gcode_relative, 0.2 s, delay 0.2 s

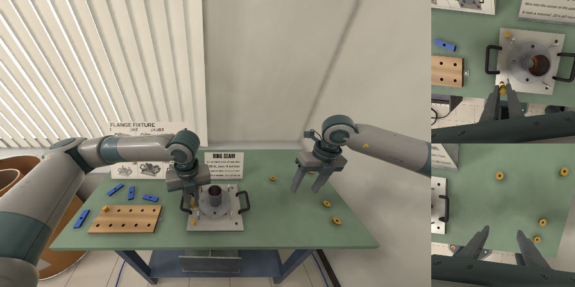R 488 -339 294, 0 0 -100, 0 -100 0, 70. L 441 83 272, 0 1 -100, 25 -97 -1, 17. Base. Head 0 35. Camera 143 -1 755, 81 0 -58, 0 -100 0

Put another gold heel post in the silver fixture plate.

T2 G91 G1 X-5.0 Y-45.8 Z-1.0 A0.0 B0.1 C1.6 S0.2
